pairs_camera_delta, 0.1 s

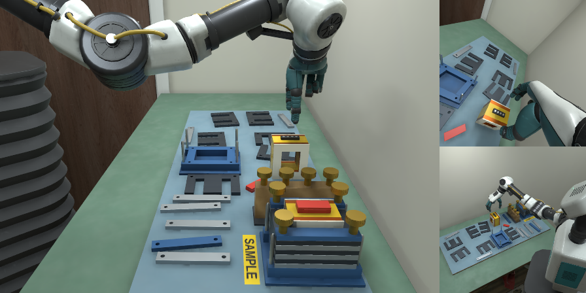R 155 -76 731, 1 91 41, 15 -41 90, 66, tips 15 7 125, 24 88 126, 6 89 125, -10 41 66, -22 39 60. Base. Camera 398, -1 -91 -41

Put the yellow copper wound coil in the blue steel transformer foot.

position x=-1 y=+14 z=+16 rotation rx=-0.1 ry=-5.4 rz=-2.3 grip=+5 thumb thumb_x=+0 thumb_y=-3 thumb_z=+0 index index_x=+0 index_y=+2 index_z=+0 middle middle_x=+1 middle_y=+1 middle_z=+0 ring ring_x=+0 ring_y=+0 ring_z=+0 little little_x=+0 little_y=+0 little_z=+0 | base forward=+0 left=+0 turn_left=+0.0
